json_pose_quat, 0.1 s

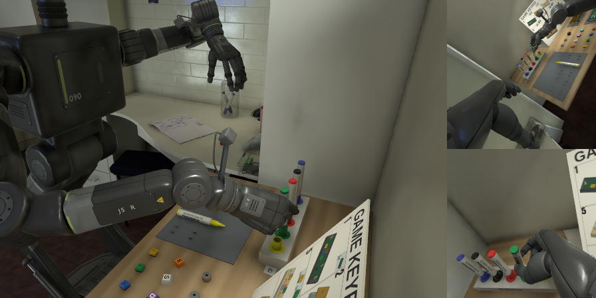R 641 -17 112, 12 80 -58, 99 -15 -1, 5, tips 13 33 124, 15 61 125, 7 45 63, -10 43 57, -22 41 52. L 336 274 266, 0 -1 -100, -91 42 0, 96, tips 15 12 123, 21 -106 124, 4 -106 125, -13 -107 122, -28 -104 102. Base. Camera 778 -550 513, -42 79 -45, 88 47 1
{"right": {"position": [0.641, -0.017, 0.112], "rotation": [0.302, -0.677, -0.577, -0.344], "gripper": 0.005, "thumb": [0.013, 0.033, 0.124], "index": [0.015, 0.061, 0.125], "middle": [0.007, 0.045, 0.063], "ring": [-0.010, 0.043, 0.057], "little": [-0.022, 0.041, 0.052]}, "left": {"position": [0.336, 0.274, 0.266], "rotation": [0.001, 0.538, -0.843, 0.003], "gripper": 0.096, "thumb": [0.015, 0.012, 0.123], "index": [0.021, -0.106, 0.124], "middle": [0.004, -0.106, 0.125], "ring": [-0.013, -0.107, 0.122], "little": [-0.028, -0.104, 0.102]}, "base": [0.000, 0.000, 0.000]}

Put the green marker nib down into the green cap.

{"right": {"position": [0.642, -0.013, 0.111], "rotation": [0.290, -0.684, -0.582, -0.330], "gripper": 0.000, "thumb": [0.014, 0.040, 0.122], "index": [0.017, 0.054, 0.123], "middle": [0.007, 0.045, 0.064], "ring": [-0.010, 0.043, 0.056], "little": [-0.021, 0.040, 0.052]}, "left": {"position": [0.337, 0.275, 0.266]}}
